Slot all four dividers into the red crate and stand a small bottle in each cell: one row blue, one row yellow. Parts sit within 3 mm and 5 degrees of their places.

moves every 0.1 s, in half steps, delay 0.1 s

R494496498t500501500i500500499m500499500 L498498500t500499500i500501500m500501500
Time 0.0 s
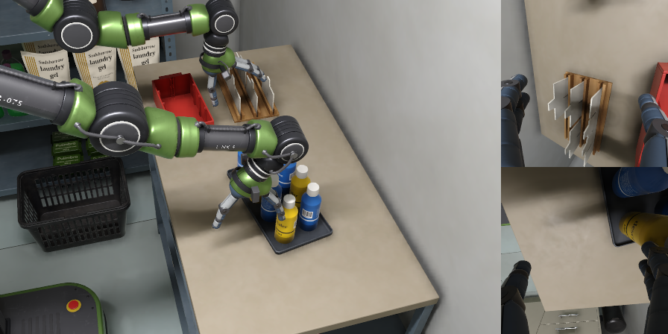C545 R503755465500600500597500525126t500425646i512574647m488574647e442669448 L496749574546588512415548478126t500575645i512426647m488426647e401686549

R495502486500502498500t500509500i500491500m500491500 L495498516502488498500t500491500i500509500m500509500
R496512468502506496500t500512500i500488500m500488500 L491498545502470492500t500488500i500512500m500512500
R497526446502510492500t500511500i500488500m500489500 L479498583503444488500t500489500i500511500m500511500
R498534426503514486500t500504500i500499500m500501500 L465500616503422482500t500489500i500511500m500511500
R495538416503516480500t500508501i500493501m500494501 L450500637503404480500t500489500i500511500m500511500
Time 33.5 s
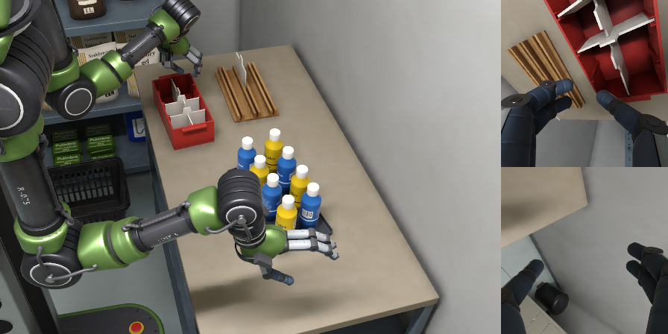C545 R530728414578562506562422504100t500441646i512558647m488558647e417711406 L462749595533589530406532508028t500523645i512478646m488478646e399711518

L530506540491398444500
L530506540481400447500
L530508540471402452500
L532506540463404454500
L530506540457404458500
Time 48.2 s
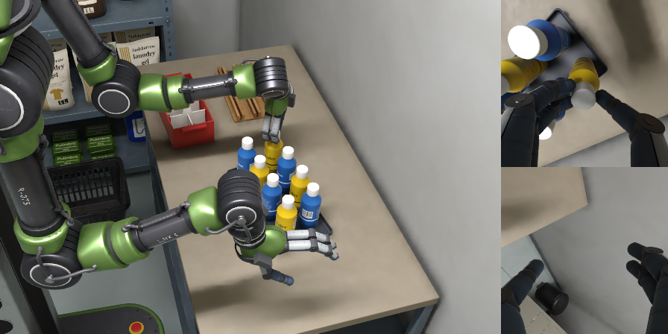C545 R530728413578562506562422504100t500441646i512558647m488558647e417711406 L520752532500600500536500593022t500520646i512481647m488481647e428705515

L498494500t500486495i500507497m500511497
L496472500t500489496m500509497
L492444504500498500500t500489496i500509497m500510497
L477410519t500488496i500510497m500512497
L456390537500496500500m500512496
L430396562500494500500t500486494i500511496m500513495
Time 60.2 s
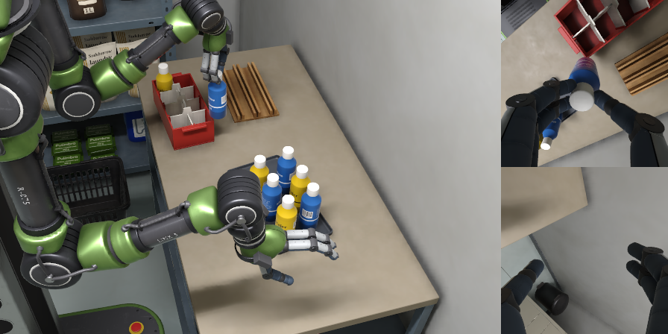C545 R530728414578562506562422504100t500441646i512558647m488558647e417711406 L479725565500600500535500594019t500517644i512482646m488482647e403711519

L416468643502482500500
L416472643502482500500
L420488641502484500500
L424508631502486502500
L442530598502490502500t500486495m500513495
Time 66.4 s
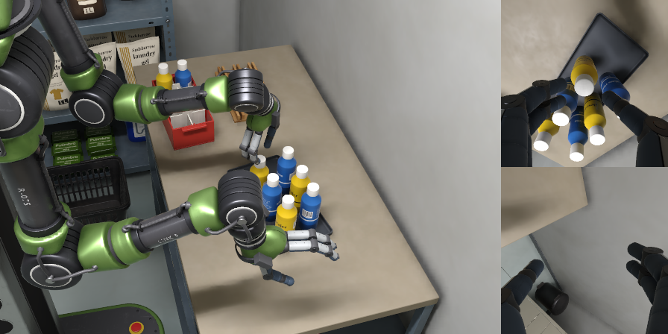C545 R530728413578562506562422504100t500441646i512558647m488558647e417711406 L510744507500600500558500581042t500530645i512471647m488471647e418708510

hold
L498500500
L498510500t500496501i500505500m500505500
L498530500
L498544502t500495500i500505500m500505500
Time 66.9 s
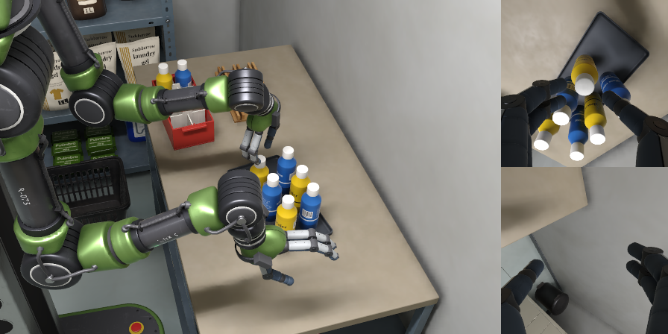C545 R530728413578562506562422504100t500441646i512558647m488558647e417711406 L510745507500600500558500581039t500528646i512473647m488473647e417708510

L498544502t500494500i500505500m500505500
L496532502t500494500i500505500m500505500
L496518500t500495500i500505500m500505500
Lt500494500i500505500m500505500
Lt500494500i500505500m500505500
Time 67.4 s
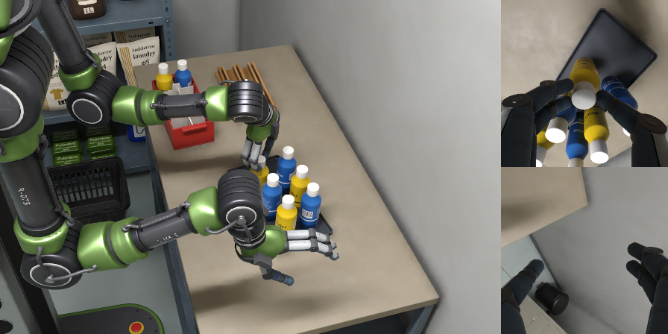C545 R530728413578562506562422504100t500441646i512558647m488558647e417711406 L510752508500600500558500581023t500520646i512481647m488480647e416709510

Lt500499500i500505500m500505500
Lt500496498i500503499m500503499
Lt500489495i500507497m500507497
Lt500482492i500510495m500511495
Li500512495m500512495
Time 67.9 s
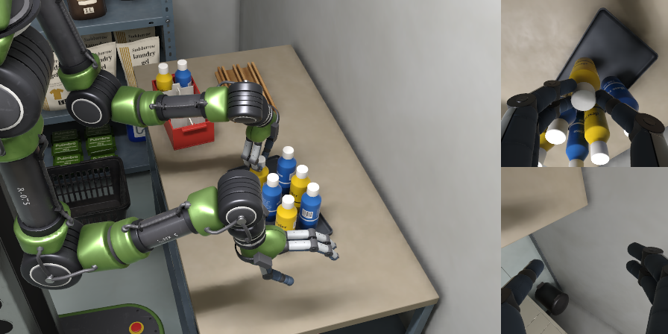C545 R530728413578562506562422504100t500441646i512558647m488558647e417711406 L510752507500600500558500581019t500518645i512482646m488482646e416709510

Lt500484494
L498484502
L498458502
L491426513500498500500
L476398529500494500500
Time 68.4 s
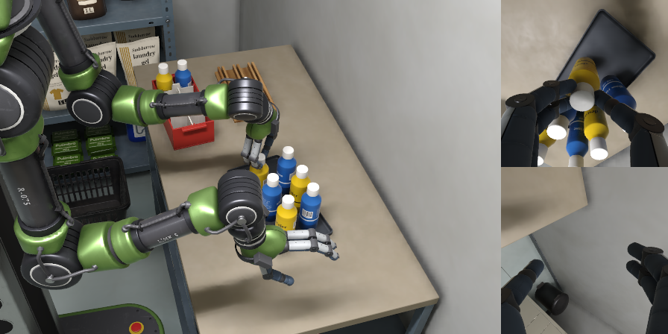C545 R530728413578562506562422504100t500441646i512558647m488558647e417711406 L510745509500600500558500582019t500518645i512482646m488482646e416708510

L453392557500490500500
L431404582500488500500
L416430605502488500500
L407454616502486502500
L403470622502484502500
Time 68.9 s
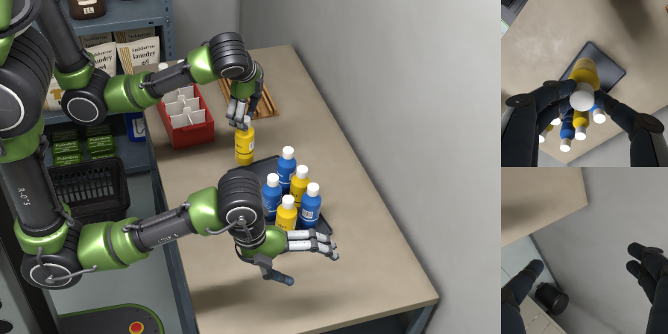C545 R530728413578562506562422504100t500441646i512558647m488558647e417711406 L497729525501600500551500586019t500518645i512482646m488482646e409710514

L401480624500484502500
L401484624500484500500
L401486624500482500500
L401486622502482500500
L401486624502482502500
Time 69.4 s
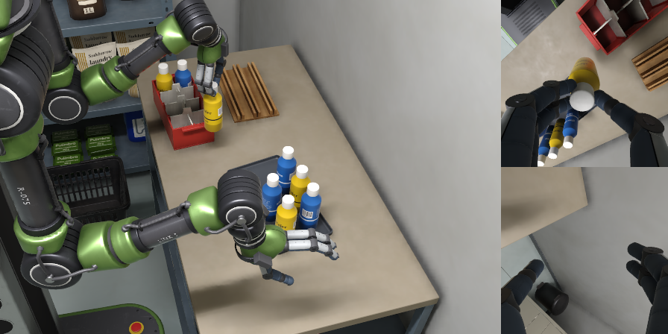C545 R530728413578562506562422504100t500441646i512558647m488558647e417711406 L476725551501600499540501592019t500518645i512482646m488482646e396711515

L399486624502484502500
L401486624502486500500
L401492622502486500500
L405498618502488500500
L418508601502490502500
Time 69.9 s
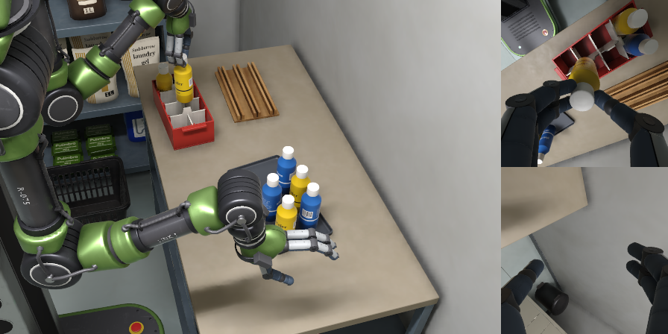C545 R530728414578562506562422504100t500441646i512558647m488558647e417711406 L453724579501600499530501596019t500518645i512482646m488482646e393711512

L440520576
L463522546502496500500
L481516521
hold
hold
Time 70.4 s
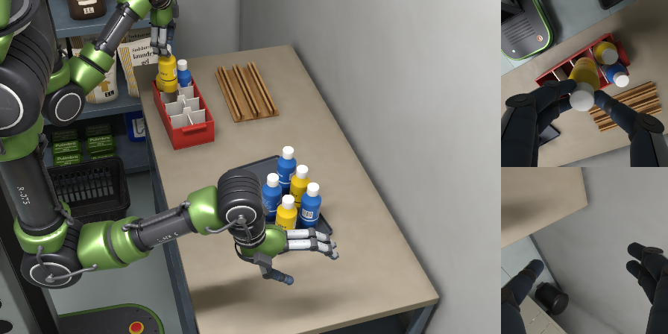C545 R530728414578562506562422504100t500441646i512558647m488558647e417711406 L447727587500600500527500596019t500518645i512482646m488482646e393711512

hold
L498510502498500502500
L498524506494500502500
L498542506
L498556502
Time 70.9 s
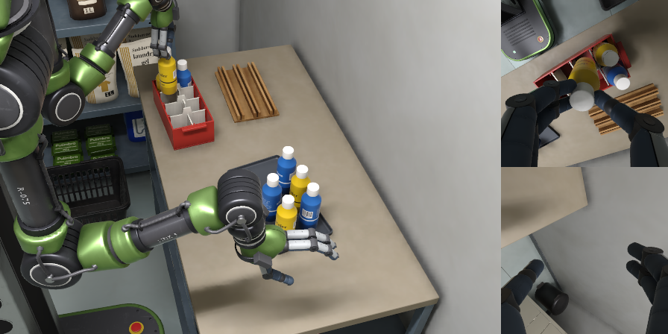C545 R530728414578562506562422504100t500441646i512558647m488558647e417711406 L447731588499600498527502596019t500518645i512482646m488482646e393711512

L498570498
L498578498
L498578498
L498572498
L498556500
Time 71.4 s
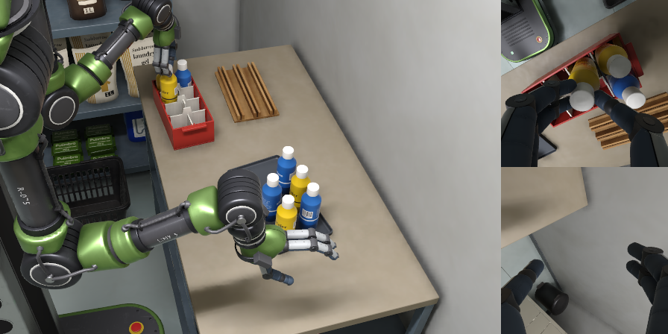C545 R530728413578562506562422504100t500441646i512558647m488558647e417711406 L447747588499600497527503596019t500518645i512482646m488482646e390711508

L498540498
hold
hold
hold
L498498500t500486495m500513495
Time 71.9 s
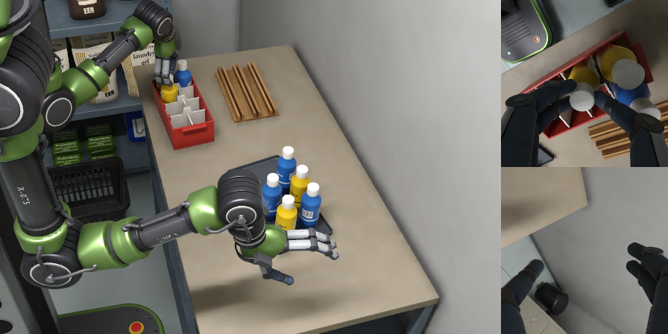C545 R530728414578562506562422504100t500441646i512558647m488558647e417711406 L447752588499600497527503596019t500518645i512482646m488482646e389711507

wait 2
L498500500500502500500t500493498i500506498m500507498
L498502498500504500500t500499500i500500501m500500501
Lt500501500i500498500m500498500
Lt500503500i500497500m500497500
L498500500t500504499i500496499m500496499
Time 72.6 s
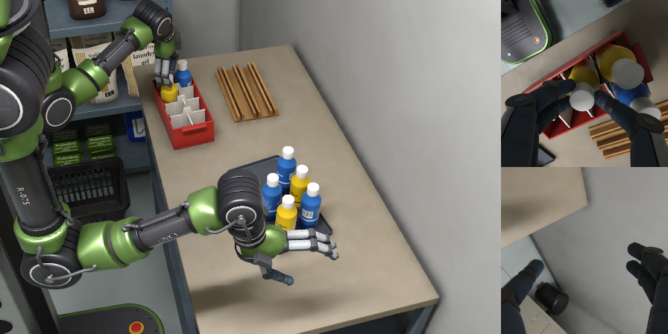C545 R530728413578562506562422504100t500441646i512558647m488558647e417711406 L447752588499600497529503596022t500519645i512481647m488480647e389711507

L498492500t500508500i500492500m500492500
L498468500t500509500i500492500m500492500
L502442494
L525424475500502500500
L553418449500504500500
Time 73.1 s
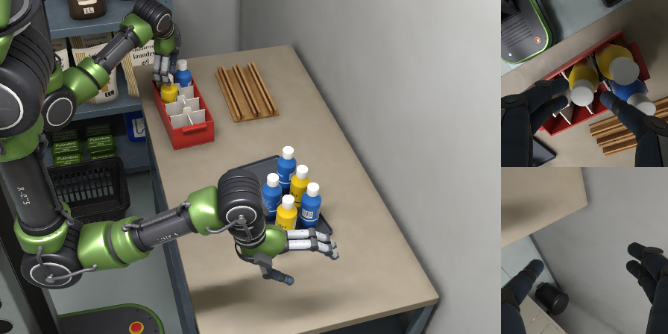C545 R530728414578562506562422504100t500441646i512558647m488558647e417711406 L447747588499600497529503596040t500529645i512472646m488472647e390711508

L584438423500506500500i500499500
L603464406500506500500
L612488395500506500500
L614502391500506500500
L616508391500506498500
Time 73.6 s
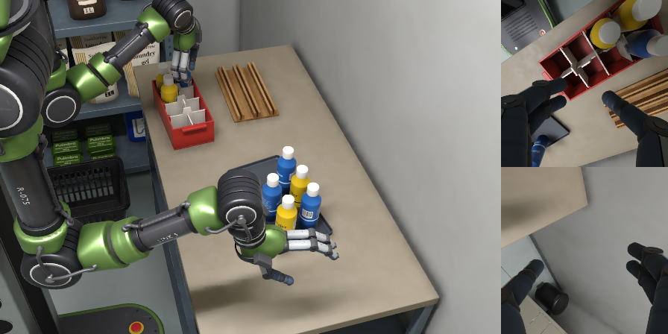C545 R530728414578562505562422504100t500441646i512558647m488558647e417711406 L469737569499600498533502594042t500530645i512471646m488471647e393711514

L614512391500508498500
L616514393500508498500
L616514393500508498500
L616514393500508498500
L616512393500508498500
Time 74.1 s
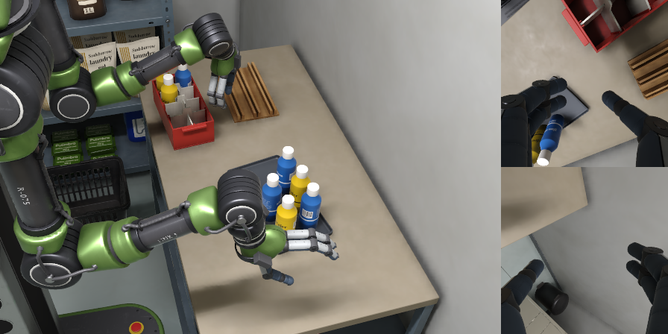C545 R530728413578562505562422504100t500441646i512558647m488558647e417711406 L492740548499600499538501593042t500530645i512471646m488471647e407710516

L616512391500506498500
L614512393500506498500
L610510395500506498500
L604510402
L585508419500504498500
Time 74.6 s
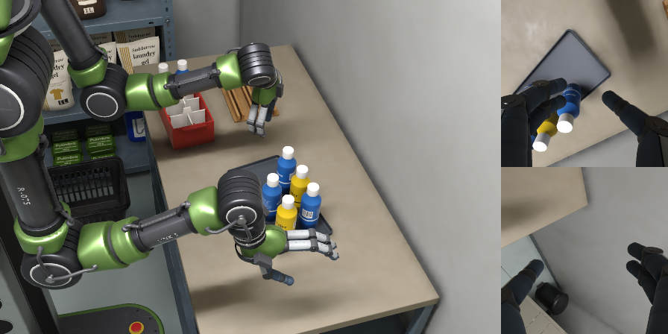C545 R530728413578562505562422504100t500441646i512558647m488558647e417711406 L517743526499600500542500591042t500530645i512471646m488471647e427705512

L563506440
L534502466
hold
hold
hold
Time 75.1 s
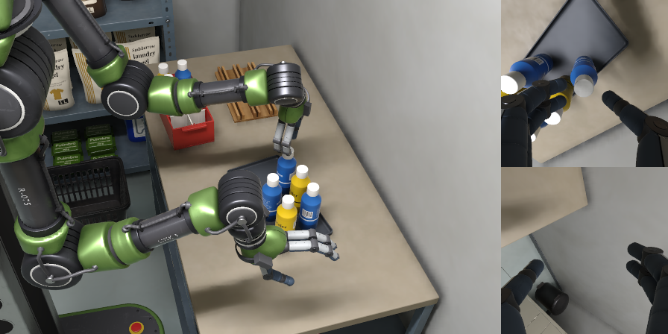C545 R530728413578562506562422504100t500441646i512558647m488558647e417711406 L528744516500600500543500590042t500530645i512471646m488471647e435702510

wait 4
L498500502
hold
hold
L498498502
hold
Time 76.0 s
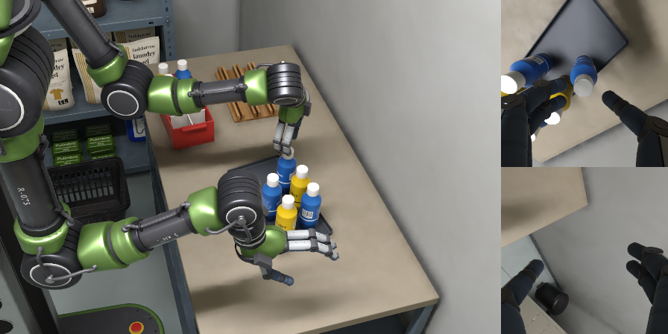C545 R530728413578562506562422504100t500441646i512558647m488558647e417711406 L528744516500600500543500590042t500530645i512471646m488471647e435702510

hold
L498518500t500496500i500505500m500505500
L498536498
L496544498m500505500
L496536498t500496500i500505500m500505500
L498522500t500496500i500505500m500505500
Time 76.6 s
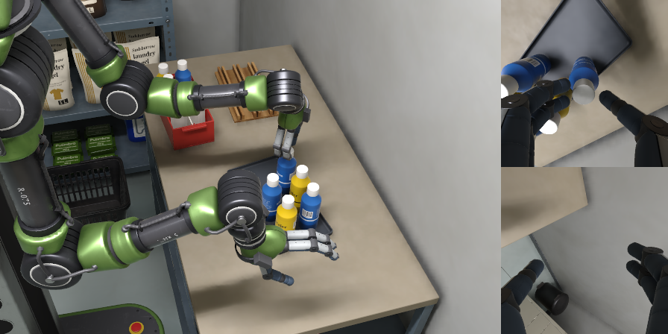C545 R530728413578562506562422504100t500441646i512558647m488558647e417711406 L528750516500600500543500590033t500526645i512476646m488476647e434702510

L498510500500500500500m500505500
Lt500496500i500505500m500505500
Lt500496500i500505500m500505500
Lm500505500
Lt500501500i500505500m500501500
Lt500497499i500502499m500503499
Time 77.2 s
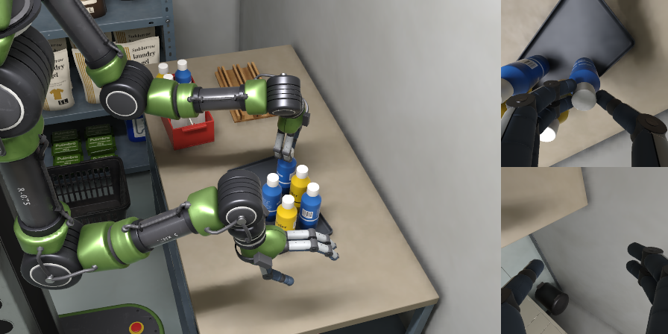C545 R530728413578562506562422504100t500441646i512558647m488558647e417711406 L528752516500600500543500590022t500522645i512483647m488482647e434702510

Lt500491497i500506498m500507497
Lt500484494i500509496m500511496
L498494500t500484494i500511496m500512496
L498472500m500512496
L496444504i500511496
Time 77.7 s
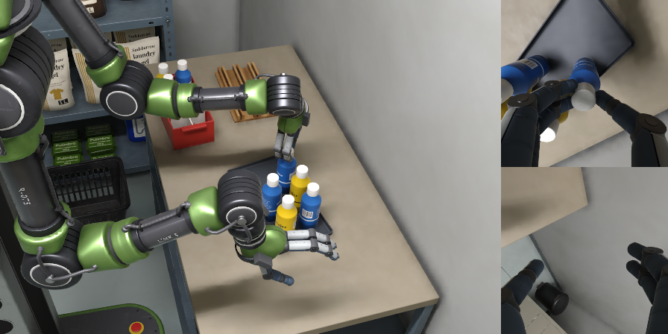C545 R530728413578562506562422504100t500441646i512558647m488558647e417711406 L528751516500600500543500590019t500519644i512484646m488483647e434702510

L483412519500498500500m500513495
L462396540
L436410570500496500500
L415436595500494500500
L400462612500492500500
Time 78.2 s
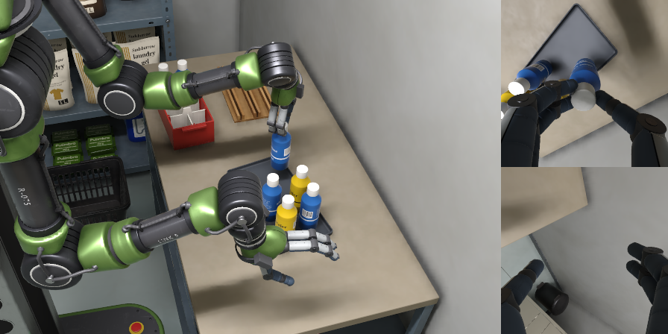C545 R530728413578562506562422504100t500441646i512558647m488558647e417711406 L517733528500600500541500591019t500519644i512484646m488483646e430704513

L395472616500492502500
L395476616500492502500
L395478616500492502500
L397478616502492500500
L395478616502492500500
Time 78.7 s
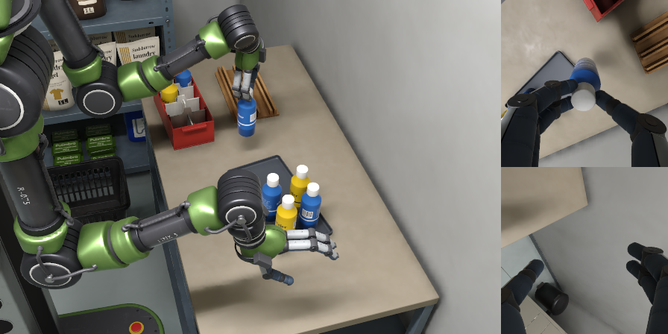C545 R530728413578562506562422504100t500441646i512558647m488558647e417711406 L495728553500600499536501593019t500519644i512484646m488483646e414709518

L395478616502490500500
L395478616
L395478616502492502500
L397480616502492502500
L399486614502492500500
